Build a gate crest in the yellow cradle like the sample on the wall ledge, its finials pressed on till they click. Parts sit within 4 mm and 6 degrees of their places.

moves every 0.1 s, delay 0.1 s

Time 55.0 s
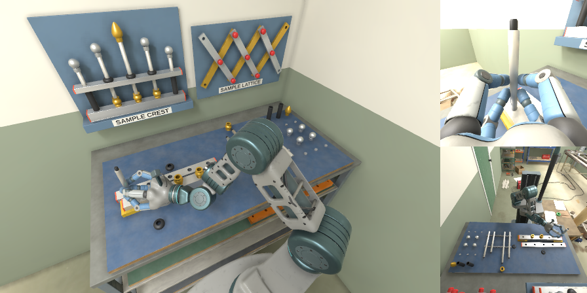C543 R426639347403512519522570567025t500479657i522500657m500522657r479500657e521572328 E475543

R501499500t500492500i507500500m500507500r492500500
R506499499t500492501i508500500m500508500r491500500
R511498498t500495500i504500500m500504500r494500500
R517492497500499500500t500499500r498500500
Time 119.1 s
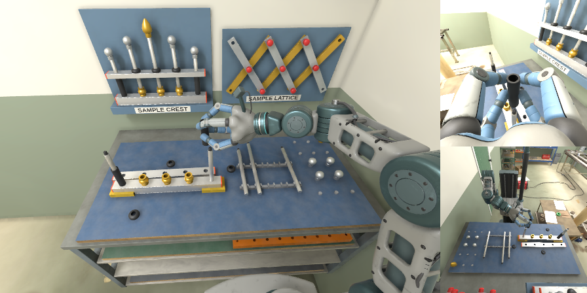C543 R492592369411533532546567559034t500474656i525500656m500526657r474500657e577556290 E496543

Rm498487495
R503501500m498487495
R507504498500500501500m498487495
R509508498m498487494
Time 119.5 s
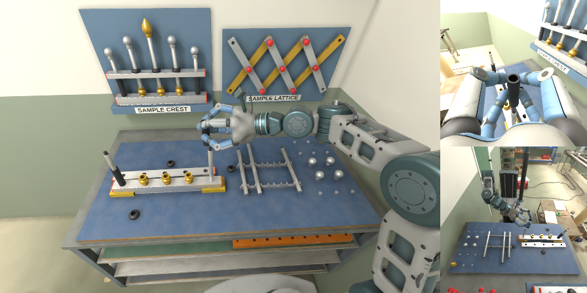C543 R493593369411533532546567559034t500474656i525500656m500526657r474500657e578556290 E496543

R508512498m498487494
R504512499m498487494
R501509500m498487494
R500506500m498487494
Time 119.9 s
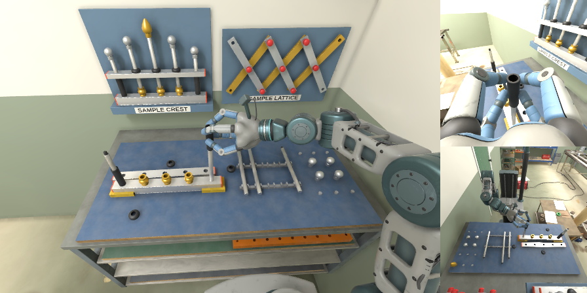C543 R495597368411532532545567559034t500474656i525500656m500526657r474500657e578557290 E496543

R500506500m498487494
R500507500m498487495
R500507500m498487495
R500505500m497487495
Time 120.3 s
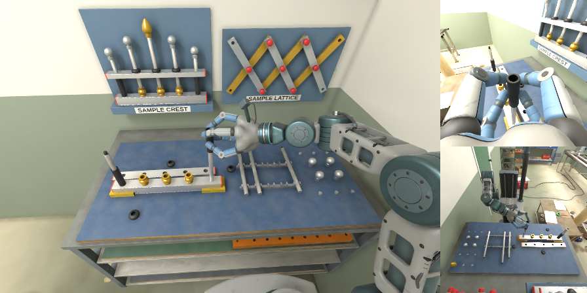C543 R495600368411532532545567559034t500474656i525500656m500526657r474500657e578557291 E496543

Rm497487494
Rm497487494
Rm497487494
Ri491500496m497487494
R500504500m497487494e499505501
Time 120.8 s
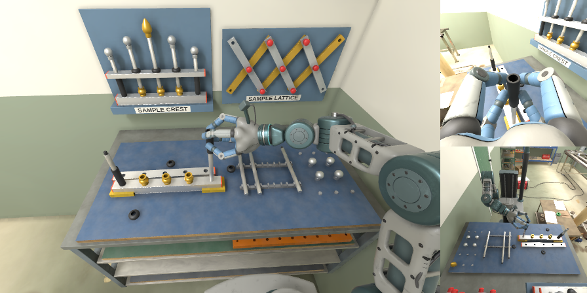C543 R495601368411532532545567559034t500474656i525500656m500526657r474500657e578558291 E496543

R500513500m497487495
R500522499m497487495
R500530500m497487495
R500536501m497487494
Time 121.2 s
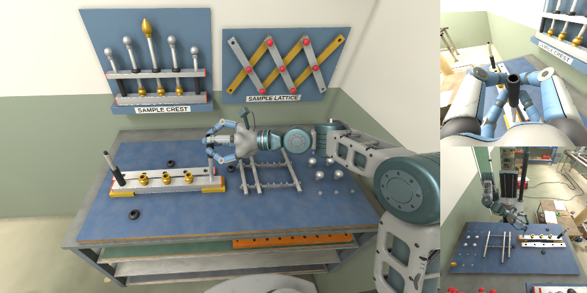C543 R495607368411532532545567559034t500474656i526500656m500526657r474500657e578559292 E496543

R500540500m497487494
R500541500m497487494
R500541500m497487494e497518518
R500538500m497487495e497519517
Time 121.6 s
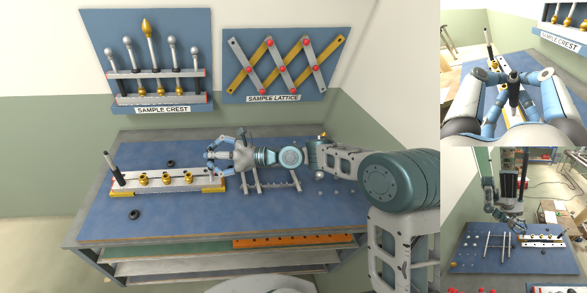C543 R495626368411532532545567559034t500474656i526500656m500526657r474500657e576566300 E496543

R500534500m497487495e497519516
R500527500500500500500m497487495
R501519500m497487494
R501511500t500505498m497487494
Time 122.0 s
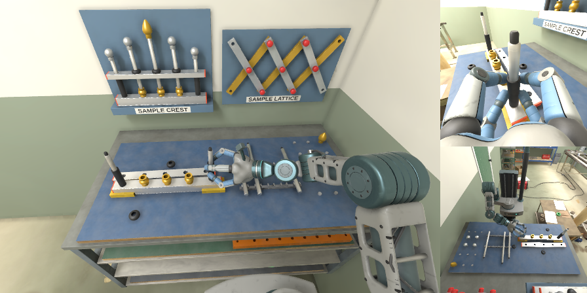C543 R495638368411531532545568559033t500474656i526500656m500526657r474500657e576572305 E496543

R500505500i490501496m497487494
Ri490501496m497487495r515501493
Ri490501496m497487495r515501493
Ri490501496m497487495r515501493
Rt500503499i495500498m499493498r507500497
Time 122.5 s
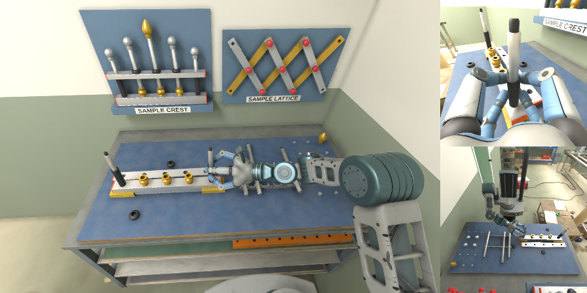C543 R495640368411532532545568559034t500474656i526500656m500527657r474500657e576574307 E496543

Rt500499500i499500500m500500499r499500500
Rt500498500i502500500m500502500r498500500
Rt500496500i504500500m500504500r496500500
R500500500t500489500i511500500m500511500r488500500
R500499500t500474501i526500500m500526500r473500500
R503498499t500471501i530500501m500530500r468500500
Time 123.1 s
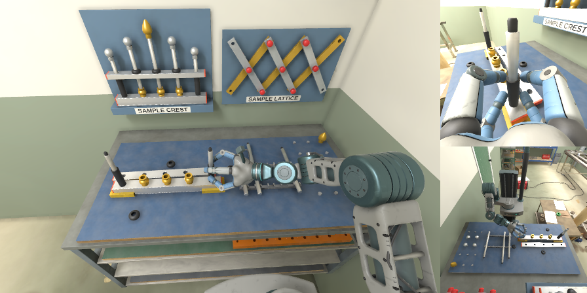C543 R496640368411532532545567559048t500466656i533500657m500533657r467500657e576574307 E496543

R510498496t500479500i523500500m500522500r477500499
R516498494t500491500i512500500r489500500
R520497494r497500500
R514493496
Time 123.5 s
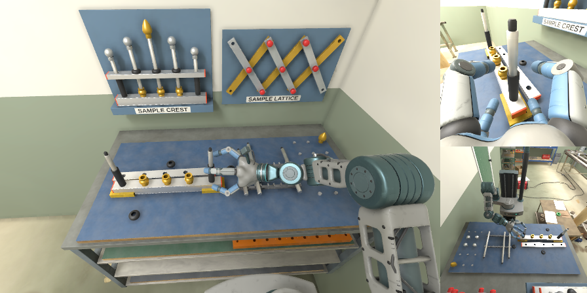C543 R500639367411532532545567559098t500441657i558500657m500558657r441500657e578573305 E496543

R503487499499500500500
R490480503497500498500
R480474508494500495500
R473470512491501492500
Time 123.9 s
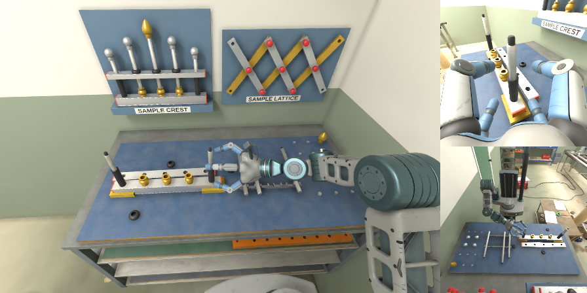C543 R500633367411534531546568557099t500441657i559500657m500559657r440500658e579569302 E496543

R467468516488502490500e484483495
R463468518486503489500e482489503
R462472519485504488500
R461476520484504488500
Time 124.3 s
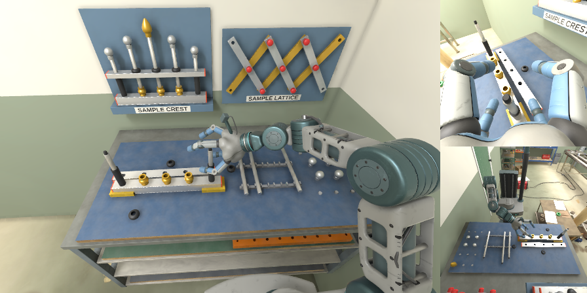C543 R484618375420555524560570540099t500441657i559500657m500559657r440500658e570561303 E496543

R460481521484504489500
R457487523485504489500
R454492523485503489500
R451498523485503489500
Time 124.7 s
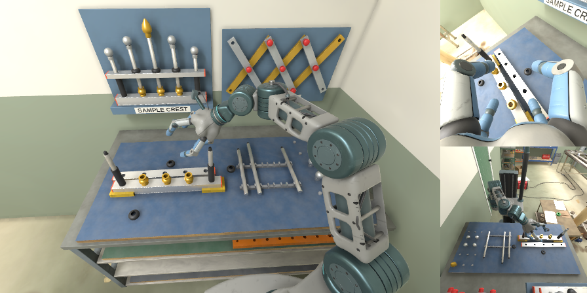C543 R469613382430570515571567523099t500441657i559500657m500559657r440500658e560563316 E496543

R450505523486503490500
R453513522489503492500
R459520519491502494500
R464525516493501495500e451512527
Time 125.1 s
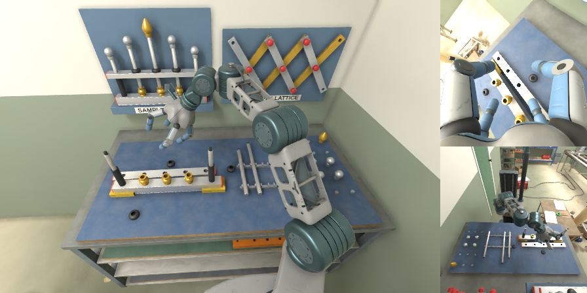C543 R450616391440580503580559508099t500441657i559500657m500559657r440500658e537570339 E496543

R469533513495501497500e460506515
R473541510497501498500e470506507
R483542508e483507503
R491537506
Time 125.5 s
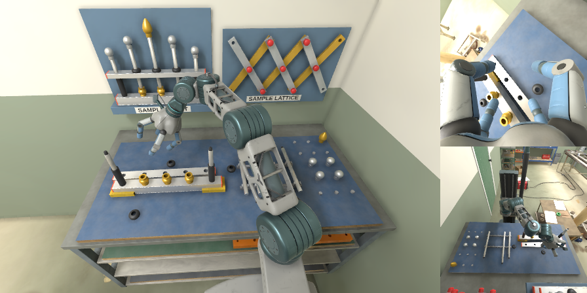C543 R437633397444583497583556503099t500441657i559500657m500559657r440500658e518575348 E496543

R497528503
R500519501
R500510501
hold
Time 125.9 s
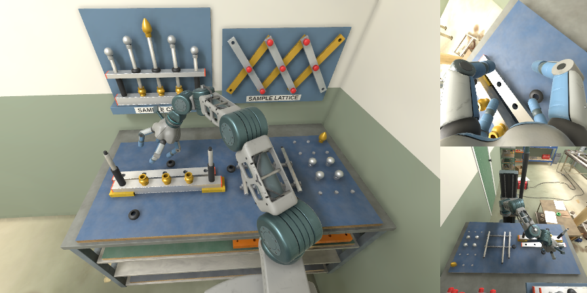C543 R436642397444583498583556503099t500441657i559500657m500559657r440500658e517577348 E496543

hold
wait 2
R500505500
R500510500
R500515500
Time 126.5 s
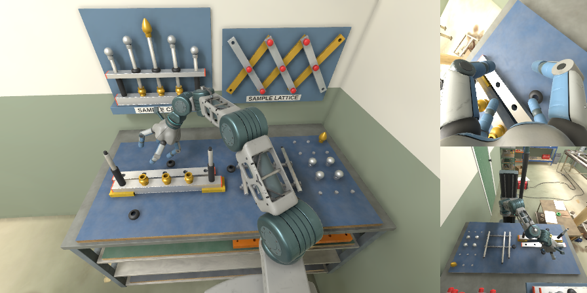C543 R436643398444583498583556503099t500441657i559500657m500559657r440500658e517577348 E496543

R500517500
R499515500
R500511501
R504506503
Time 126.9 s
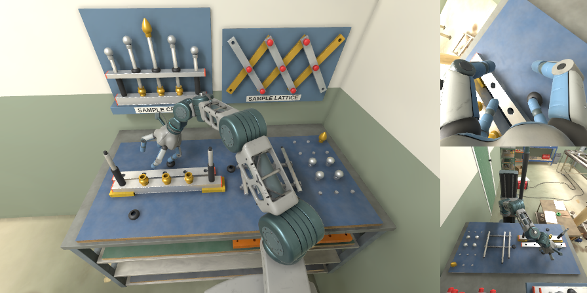C543 R436650398444583498583556503099t500441657i559500657m500559657r440500658e517578349 E496543

R509502505
R515500509
R519500512
R522500515
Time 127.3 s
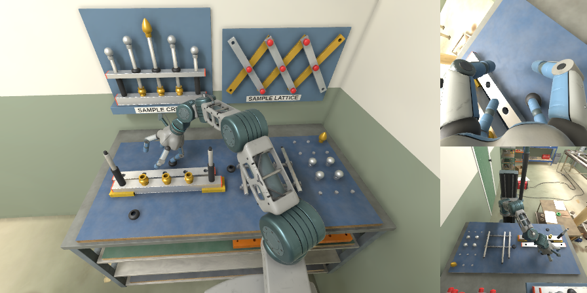C543 R439651400444583498583556503099t500441657i559500657m500559657r440500658e518579350 E496543

R523500516
R522500515
R519500512
R514500509
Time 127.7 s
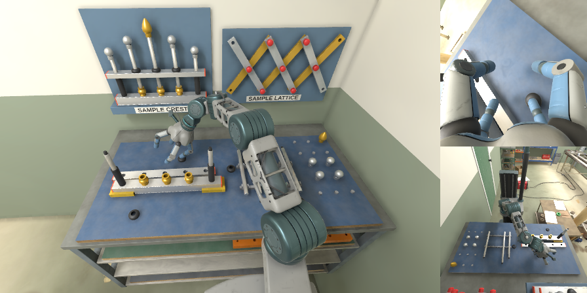C543 R449651406444583498583556503099t500441657i559500657m500559657r440500658e523581353 E496543

R510500506
R505500503
hold
hold
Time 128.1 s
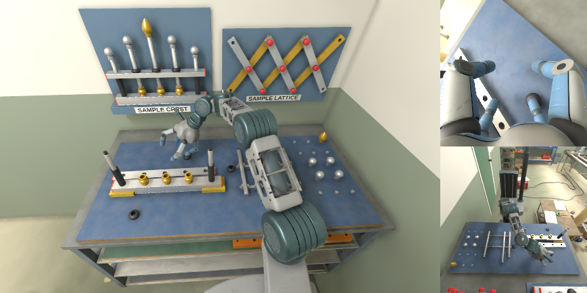C543 R453651409444583498583556503099t500441657i559500657m500559657r440500658e526582355 E496543

R500500500
hold
R500496500
R500490500
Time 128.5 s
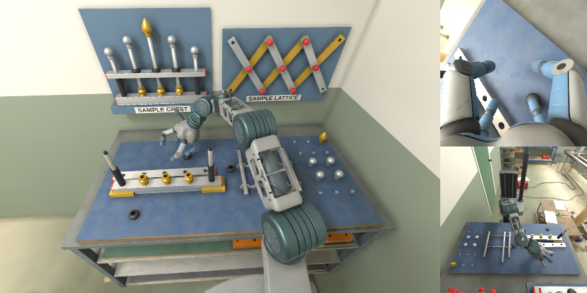C543 R453651409444583498583556503099t500441657i559500657m500559657r440500658e525582355 E496543

R500485500500500499500
R500483500500501498500
R499484498501504495500
R498485495502507490500e493485484
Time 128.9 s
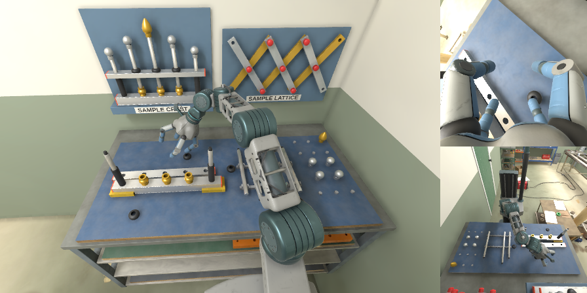C543 R453645409446584499584554502099t500441657i559500657m500559657r440500658e525580354 E496543

R497486491503510486500
R496487488504513483500
R496492484506516480500
R495497481507517479500
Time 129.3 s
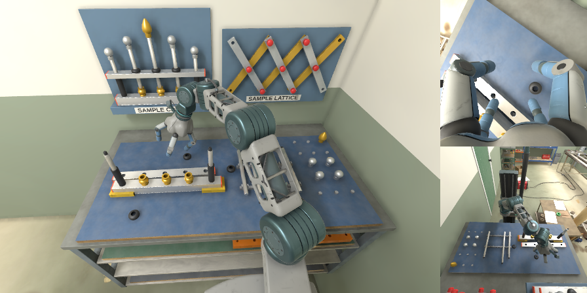C543 R453640406465593510593536489099t500441657i559500657m500559657r440500658e520573346 E496543

R495502481508517479500
R495505482508516480500
R495507483508514481500
R496507484507512484500
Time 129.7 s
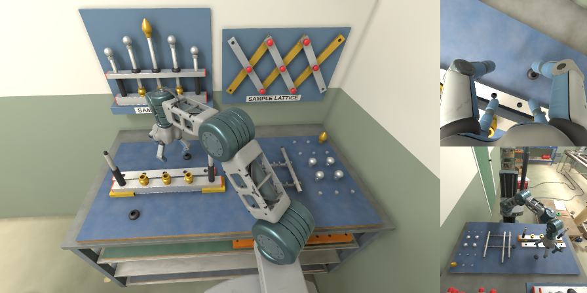C543 R451641399496597525594512470099t500441657i559500657m500559657r440500658e506569333 E496543

R497508487506509488500
R499508490504506492500
R500507494503503495500
hold
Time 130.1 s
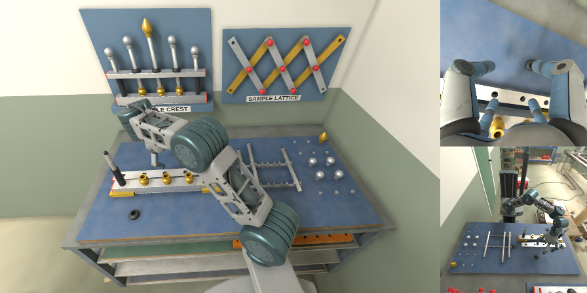C543 R451644394512594531591501459099t500441657i559500657m500559657r440500658e492571328 E496543

hold
hold
R500505500
R500510500
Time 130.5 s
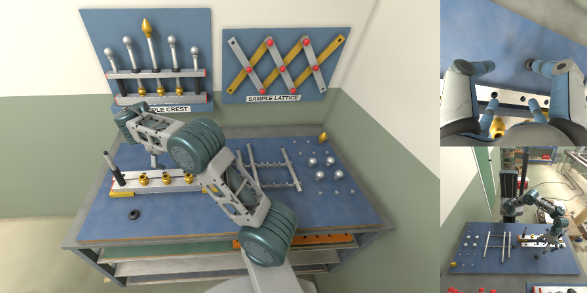C543 R451645394514594532591500459099t500441657i559500657m500559657r440500658e490571327 E496543

R500515501
R500517501499500499500
R500516500
R500511501
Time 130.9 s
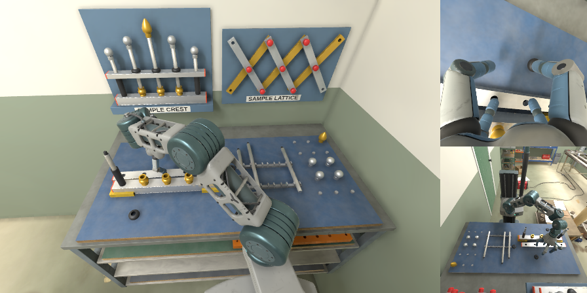C543 R450651394515594531591499459099t500441657i559500657m500559657r440500658e490573328 E496543

R504505504
R507502507
R510501510
R512500513
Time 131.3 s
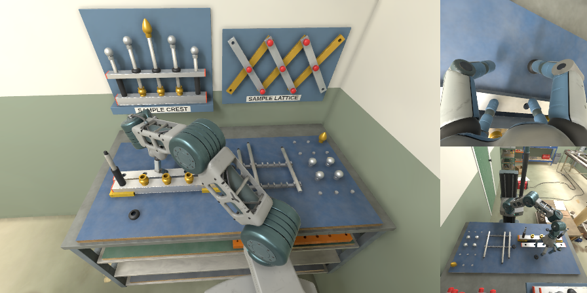C543 R452653396515594531591499459099t500441657i559500657m500559657r439500657e491574329 E496543

R512500512r502500500
R509501509
R504501505r503500500
hold
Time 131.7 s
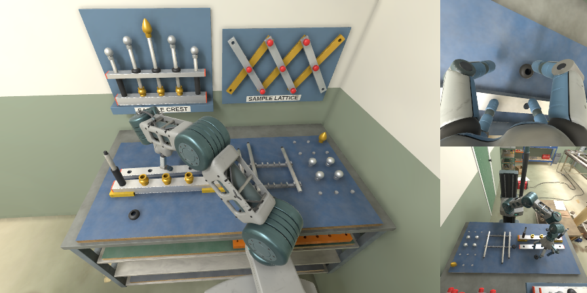C543 R456653400515594530591499459099t500441657i559500657m500559657r439500657e493574332 E496543

R500500500
hold
Rr502500500
R500496500t500505500i495500500m500495500r501500500
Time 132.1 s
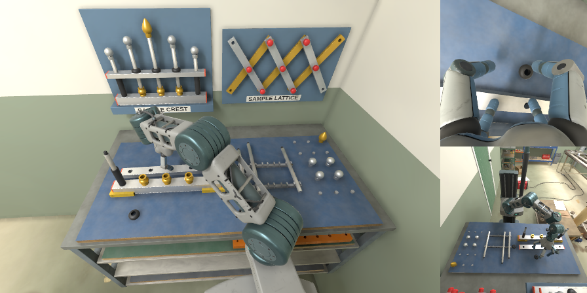C543 R456653400515594531591499459099t500441657i559500657m500559657r441500657e493574332 E496543

R500490500r499500500
R500485500t500505500i495500500m500495500r499500500
R500484500500497500500t500505500i495500500m500495500
R500485500498491498500t500505500i495500500m500495500
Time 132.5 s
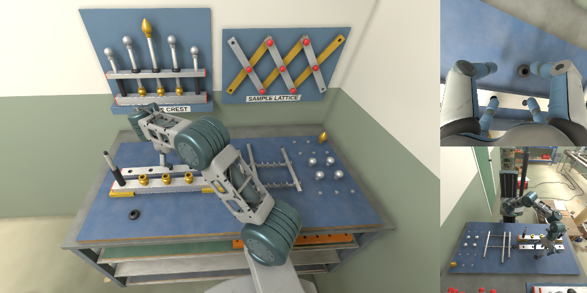C543 R456649400514594531591499460090t500446657i555500657m500554657r440500657e493573331 E496543

R501487500496484496500t500501500i498500500m500498500r503500500
R500488499494476494500t500504499i493500499m500493499r509500499
R502488498493469492500t500501500i498500500m500498500r505500500
R502488497492464492500r505500500
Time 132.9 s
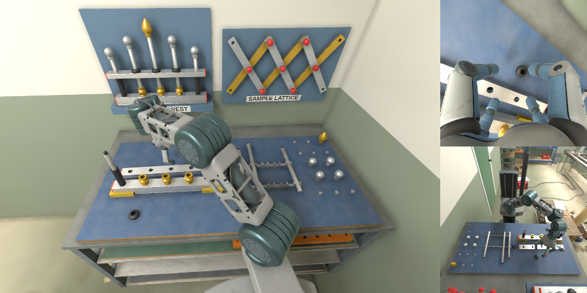C543 R457643399512595528599489493079t500451657i549500657m500549657r446500657e494570330 E496543

R500489496491461492500r500500501
R498491495491460492500r504500500
R495495493492459492500r504500500
R494497492492459493500
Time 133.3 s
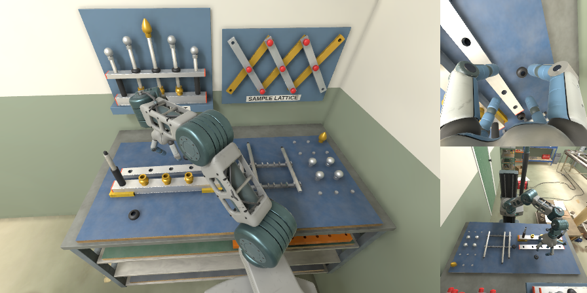C543 R456639397509597522588482544080t500450657i549500657m500549657r448500657e494569330 E496543

R494499492492459494500
R494501492492459495500
R494503492492459495500
R495504492493459496500
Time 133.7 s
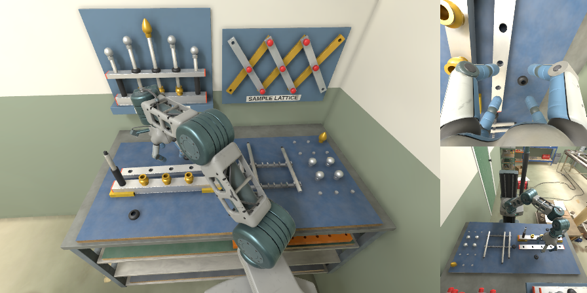C543 R453639393506599515538484591080t500450657i549500657m500549657r450500657e495568331 E496543

R495505492493458497500
R496505492493458497500
R496507492493459498500
R497509493494459499500
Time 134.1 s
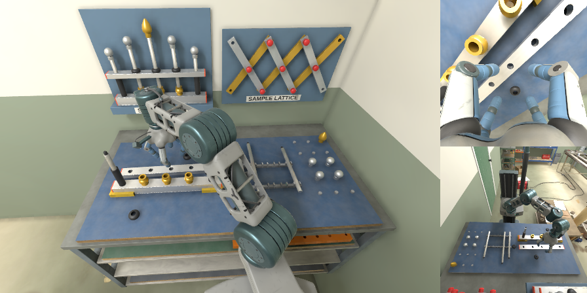C543 R451642390503600508478493597080t500450657i549500657m500549657r450500657e497568332 E496543

R500510494494460500500
R500511495495465501500
R500511496496471501500
R500511498497479501500
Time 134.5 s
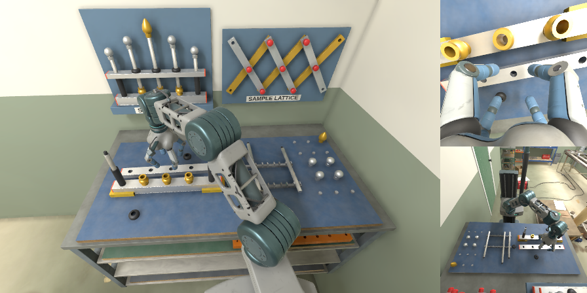C543 R450646387501600502436499577080t500450657i549500657m500549657r450500657e499569334 E496543

R501510499498488501500
R501508500499494500500
hold
hold
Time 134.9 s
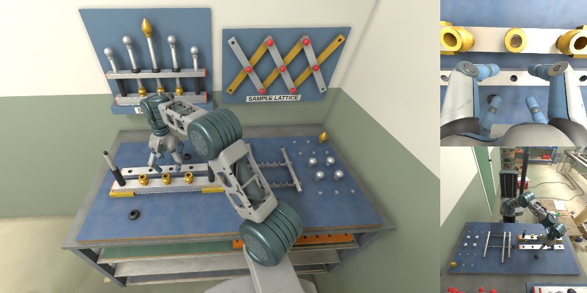C543 R451650387500600500424500564080t500450657i549500657m500549657r450500657e499570336 E496543

hold
R500500500
R500503500
R500509500
R500516501
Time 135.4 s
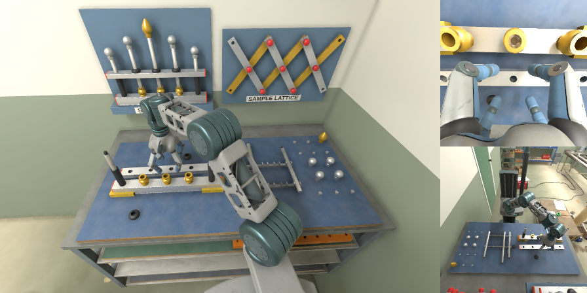C543 R451651387500600500424500565080t500450657i549500657m500549657r450500657e499571336 E496543

R500522501e500509506
R500522501500501500500
R501517501
R500511500
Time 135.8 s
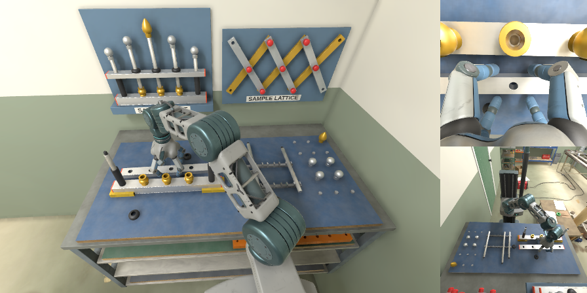C543 R450660387501600500424501565080t500450657i549500657m500549657r450500657e499574338 E496543

R500505500
hold
hold
hold
Rt500505500i495500500m500495500r505500500
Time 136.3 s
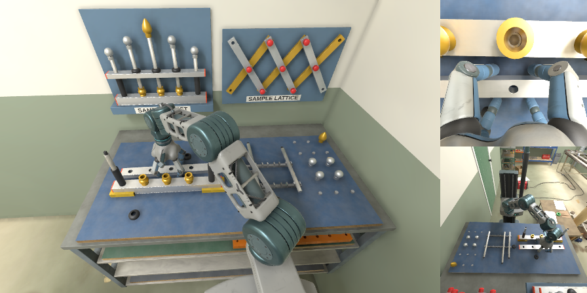C543 R451661387500600500424500565080t500450657i549500657m500549657r450500657e499574338 E496543

hold
Rt500505500r505500500
Rt500505500i495500500m500495500r505500500
Rt500505500i495500500m500495500r505500500
Rt500505500i495500500m500495500r505500500
